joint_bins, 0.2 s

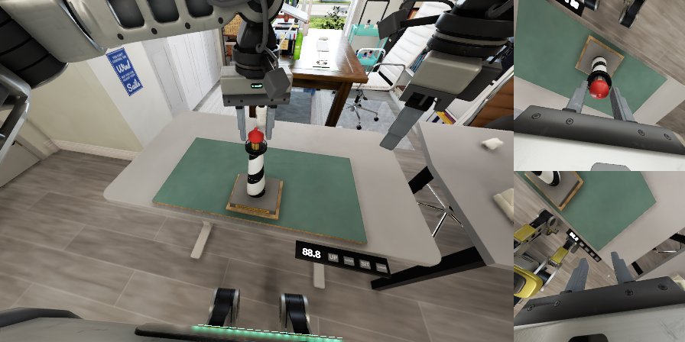R joints 125 53 -102 114 -65 96 7, 371 -211 291, 1 0 -100, 80 -61 0, 43. L joints 104 19 -88 95 -76 96 -95, 413 27 250, 0 0 -100, -14 99 0, 42. Torso joints 333. Base. Head 4 49. Camera 118 5 469, 65 4 -75, 7 -100 0

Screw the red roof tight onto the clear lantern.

128 128 128 128 128 128 128 99 132 128 123 128 131 124 211 99 128 128 128 128 128 128
